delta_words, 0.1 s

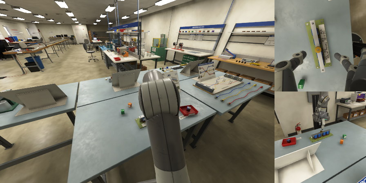R 138 535 598, 15 99 4, 19 1 -98, 92, tips 0 -58 176, 30 124 157, 0 57 178, -30 124 157. Base. Camera 695, 0 54 84, 100 0 0

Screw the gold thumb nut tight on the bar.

R right 1 up 10 near 11 tipaway 2 ccw 18 tipright 9 close 1t500499500i500500500m500499500r500500500 B500500500
